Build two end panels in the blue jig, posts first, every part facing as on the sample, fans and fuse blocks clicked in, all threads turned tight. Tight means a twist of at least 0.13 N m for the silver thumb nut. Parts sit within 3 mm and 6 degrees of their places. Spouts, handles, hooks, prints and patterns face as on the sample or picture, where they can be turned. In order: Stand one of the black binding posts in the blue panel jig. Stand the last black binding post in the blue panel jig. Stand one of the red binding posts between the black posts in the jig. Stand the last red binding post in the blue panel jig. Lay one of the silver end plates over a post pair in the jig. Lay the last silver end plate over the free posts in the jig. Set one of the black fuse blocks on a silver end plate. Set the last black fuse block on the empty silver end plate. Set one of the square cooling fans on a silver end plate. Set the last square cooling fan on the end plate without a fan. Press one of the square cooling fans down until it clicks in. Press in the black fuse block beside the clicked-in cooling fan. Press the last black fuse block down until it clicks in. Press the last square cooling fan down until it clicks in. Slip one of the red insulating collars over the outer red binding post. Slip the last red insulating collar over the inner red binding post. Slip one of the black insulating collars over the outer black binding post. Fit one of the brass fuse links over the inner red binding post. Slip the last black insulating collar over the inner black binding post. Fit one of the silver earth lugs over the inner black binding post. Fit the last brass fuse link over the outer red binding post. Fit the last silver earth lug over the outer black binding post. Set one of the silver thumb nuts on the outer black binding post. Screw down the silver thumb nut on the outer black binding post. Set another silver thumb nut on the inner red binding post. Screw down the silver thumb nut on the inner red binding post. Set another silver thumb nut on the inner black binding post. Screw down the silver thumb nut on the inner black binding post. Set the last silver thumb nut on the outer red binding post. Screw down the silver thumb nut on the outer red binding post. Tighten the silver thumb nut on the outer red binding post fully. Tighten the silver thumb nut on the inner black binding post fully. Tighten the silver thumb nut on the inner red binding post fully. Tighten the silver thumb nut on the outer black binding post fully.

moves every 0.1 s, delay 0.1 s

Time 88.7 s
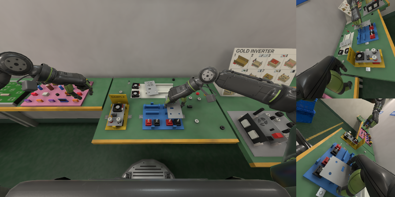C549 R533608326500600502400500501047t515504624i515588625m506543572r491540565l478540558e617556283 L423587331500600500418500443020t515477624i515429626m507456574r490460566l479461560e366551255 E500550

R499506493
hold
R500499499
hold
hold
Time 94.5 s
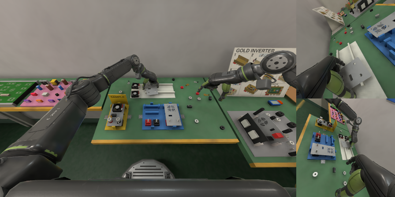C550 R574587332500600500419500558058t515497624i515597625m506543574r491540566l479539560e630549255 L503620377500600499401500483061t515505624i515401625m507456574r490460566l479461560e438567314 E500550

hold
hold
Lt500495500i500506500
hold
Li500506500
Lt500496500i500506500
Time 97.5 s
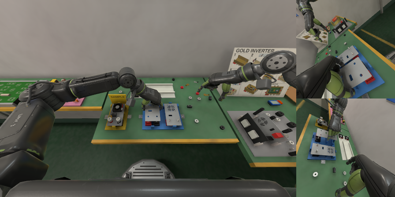C549 R574586332500600500419500558058t515497624i515597625m506543574r491540566l479539560e630549255 L504609323499600500400499500048t515497624i515413625m507456570r490460563l478460557e408565307 E500550

hold
L499499499
hold
hold
L499500500498500500500
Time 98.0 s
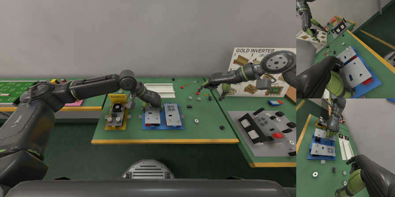C549 R574586332500600500419500558058t515497624i515597625m506543574r491540566l479539560e630549255 L504610322499600500400499501048t515497624i515413625m507456570r490460563l478460557e408566307 E500550

L499501500496500501500
L500501500496500501500
hold
L499502499
L499505499e500500500
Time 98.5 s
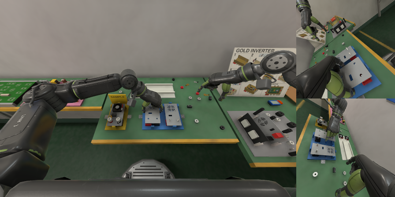C550 R574586332500600500419500558058t515497624i515597625m506543574r491540566l479539560e630549255 L504611323498600495400498501048t515497624i515413625m507456570r490460563l478460557e409566307 E500550

L499509499e500500500
L499510499e500504499
L499510499
L499508499
L499504499
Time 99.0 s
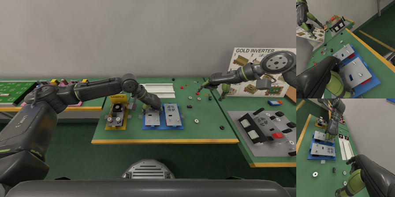C549 R574587332500600500419500558058t515497624i515597625m506543574r491540566l479539560e630549255 L504616322498600495400498501048t515497624i515413625m507456570r490460563l478460557e409568307 E500550

hold
hold
R494507501501494500500t500513500i500488500 Lt499498500i500502500
R489518504501486500500i500487500 Lt500501500i500500501
R483529508500478500500t500512500i500488500e493504526 Lt500502500i500498500
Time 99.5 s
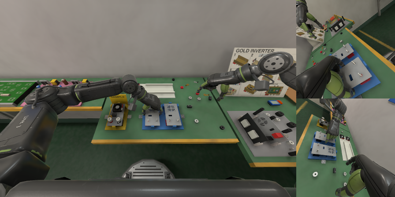C549 R573589333500600501415499553049t515503624i515591626m506543574r491540566l479539560e630550256 L504617323498600495400498501048t515497624i515413625m507456570r490460563l478460557e409569307 E500550

R479536510500473500500t500511500i500488500e488507534 L499497500t500504500i500496500
R478539511501472500500t500502500i500498500m500500499e485512536 L499489499t500508500i500490499m500500501r500500501l500500501
R480538508500475500500t500501500i500499500m500500498r499500499l500500499e484514533 L496480499t500505500i500491500m500500502r500500502
R487529505501484500500t500502500i500496500m500501500r500500501l500501500e488509523 L481475501501496500500i500495500m500500503
R493520502501492500500i500495500m500500501r500500501e493507512 L463476502501492500500t500499500r500500502l500500501
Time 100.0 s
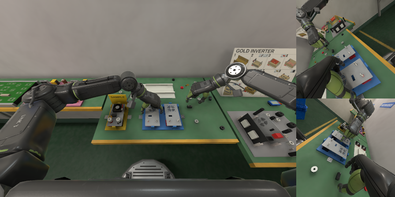C550 R563609338499600500401499510035t515512624i515581625m506543573r490540565l479539559e623555272 L503612322498600495400498500061t515505624i515402625m507456572r490460564l478460558e409567306 E500550

R497508499t500504500l500500501 L451478503501490500500
Rt500501500i500498500 L446480504501489500500m500500501
Rt500501500i500498500m500500499r500500499l500500499 L445484504501488500500
R500499500t500501500i500498500l500500499 L445485505501488500500l501501501
Rt500502500 L445485505500489500500e465487462
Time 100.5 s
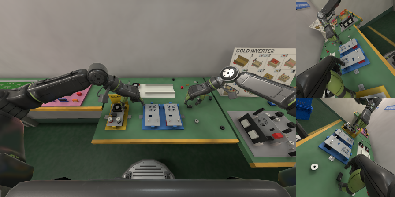C549 R562613339500600501400499507028t515516624i515575625m506543574r490540566l479539559e622556275 L474601326499600498403498477059t515504624i515403625m507456574r490460566l478460559e384559289 E500550

Ri500501500m500500501r500500501l500500501 L445485505500489500500
L445485505501488500500
L445485505501488500500
L445485504501489500500
L446485505501489500500
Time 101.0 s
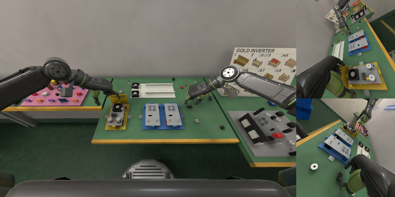C549 R562612339500600501400499507027t515518624i515576626m506543575r490540566l478539560e622556275 L447593329500600499409499459059t515504624i515403625m507456574r490460566l479461559e372555272 E500550

L449486504500489501500
L454488504500490501500
L467490503501493500500
L479494501500495500500
L490497500
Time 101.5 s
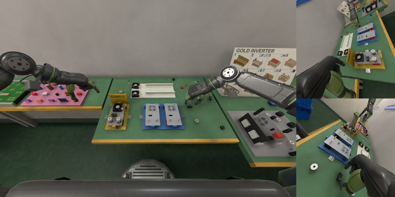C549 R563612339500600501400500507027t515518624i515576626m506543575r490540567l478539560e622556275 L424587331500600500417500444059t515504624i515403625m507456574r490460566l479461559e367552257 E500550

L497498500
hold
hold
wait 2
R501499499 L501499499
L502499499
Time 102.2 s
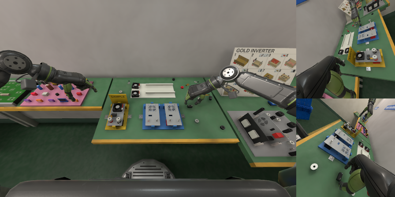C549 R562612339500600501400500507027t515518624i515576626m506543575r490540567l478539560e622556275 L422587331500600499418499443059t515504624i515403625m507456574r490460566l479461559e366552256 E500550

hold
hold
hold
R501508498
R501516498
R501517499
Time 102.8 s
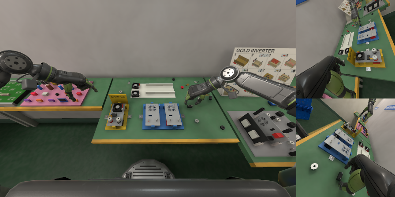C549 R563613339500600501400500507027t515518624i515576626m506543575r490540567l478539560e622557275 L423587331500600499418500443059t515504624i515403625m507456574r490460566l479461559e366552256 E500550

R501512499
R500505499
R500501499
hold
hold
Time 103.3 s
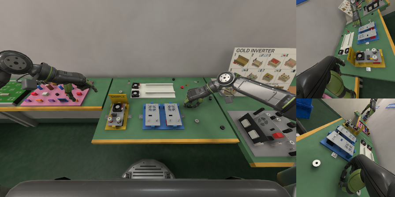C549 R563619339500600501400500507027t515518624i515576626m506543575r490540567l478539560e622559275 L423587331500600499418500443059t515504624i515403625m507456574r490460566l479461559e366552256 E500550

Rt500505500i500495500
hold
Rt500505500i500495500
Rt500504500i500495500
Rt500504500i500495500
Rt500504500i500495500
